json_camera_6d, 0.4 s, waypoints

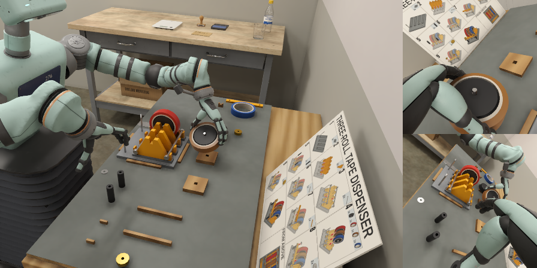R -229 53 721, -6 84 54, 54 -43 72, 81, tips 13 -27 94, 18 105 94, 3 106 95. L 14 6 961, -24 89 38, -81 -41 43, 81, tips 12 13 101, 18 -95 100, 3 -94 103. Base. Camera 621, 5 -84 -54
{"right": {"position": [-0.229, 0.053, 0.721], "rotation": [-0.838, -0.333, 0.433, 0.543, -0.426, 0.723], "gripper": 0.081, "thumb": [0.013, -0.027, 0.094], "index": [0.018, 0.105, 0.094], "middle": [0.003, 0.106, 0.095]}, "left": {"position": [0.014, 0.006, 0.961], "rotation": [-0.540, 0.204, -0.817, -0.806, -0.406, 0.431], "gripper": 0.081, "thumb": [0.012, 0.013, 0.101], "index": [0.018, -0.095, 0.100], "middle": [0.003, -0.094, 0.103]}, "base": [0.000, 0.000, 0.000]}

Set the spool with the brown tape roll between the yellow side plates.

{"right": {"position": [-0.229, 0.053, 0.721], "rotation": [-0.838, -0.332, 0.433, 0.543, -0.426, 0.724], "gripper": 0.081, "thumb": [0.013, -0.027, 0.094], "index": [0.018, 0.105, 0.094], "middle": [0.003, 0.106, 0.095]}, "left": {"position": [0.009, -0.009, 0.953], "rotation": [-0.506, 0.489, -0.710, -0.857, -0.377, 0.351], "gripper": 0.080, "thumb": [0.013, -0.001, 0.104], "index": [0.017, -0.088, 0.103], "middle": [0.003, -0.088, 0.104]}, "base": [0.000, 0.000, 0.000]}
